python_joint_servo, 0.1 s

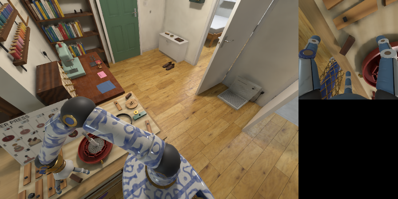R joints -34 54 28 96 -29 35 131, 327 424 85, -6 9 -99, 57 -81 -11, 142, tips 0 -82 147, 71 41 147, -71 41 147. Torso joints 592. Base. Camera 5 108 853, 55 -36 -75, -55 -83 0
arm.servo_j([-0.602, 0.936, 0.492, 1.684, -0.511, 0.612, 2.284])
arm.gripper.move(0.142)
arm.move_thumb(0.000, -0.082, 0.147)
arm.move_index(0.071, 0.041, 0.147)
arm.move_middle(-0.071, 0.041, 0.147)
torso.move(0.592)
base.move(0.000, 0.000, 0.000)

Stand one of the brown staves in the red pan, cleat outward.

arm.servo_j([-0.600, 0.912, 0.482, 1.704, -0.515, 0.612, 2.288])
arm.gripper.move(0.133)
arm.move_thumb(0.000, -0.070, 0.147)
arm.move_index(0.064, 0.037, 0.147)
arm.move_middle(-0.064, 0.037, 0.147)
